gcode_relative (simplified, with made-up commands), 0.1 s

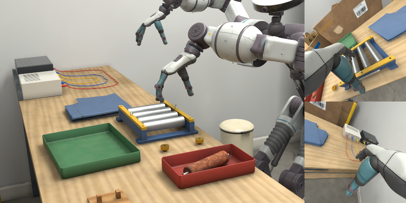R 361 -651 236, 0 0 -100, 71 -70 0, 119, tips 21 -14 152, 30 130 154, 6 130 155. L 717 -79 123, 2 4 -100, -96 27 0, 116, tips 22 12 152, 33 -127 155, 8 -121 155. Base. Camera 1782 1116 575, -60 -75 -29, -77 63 -4

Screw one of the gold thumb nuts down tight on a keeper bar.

T2 G91 G1 X0.0 Y0.0 Z0.0 A0.0 B0.0 C0.0 S119.0
